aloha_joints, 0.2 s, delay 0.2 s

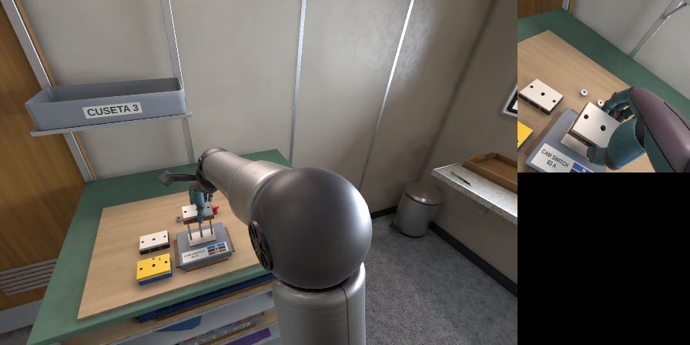R joints -18 16 -13 95 16 34 -5, 588 104 141, -3 14 -99, 100 7 -2, 53, tips 16 13 124, 21 82 125, 4 81 125, -13 79 121, -28 79 110. Torso joints 600. Base. Camera 26 124 626, 79 -29 -55, -34 -94 0
[-0.306, 0.286, -0.224, 1.653, 0.277, 0.593, -0.092, 0.56, 0.016, 0.013, 0.124, 0.021, 0.082, 0.125, 0.004, 0.081, 0.125, -0.013, 0.079, 0.121, -0.028, 0.079, 0.110, 0.600, 0.000, 0.000, 0.000]

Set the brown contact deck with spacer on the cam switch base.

[-0.318, 0.299, -0.239, 1.672, 0.302, 0.564, -0.116, 0.40, 0.015, 0.026, 0.123, 0.021, 0.074, 0.125, 0.004, 0.078, 0.124, -0.013, 0.077, 0.121, -0.027, 0.078, 0.110, 0.600, 0.000, 0.000, 0.000]
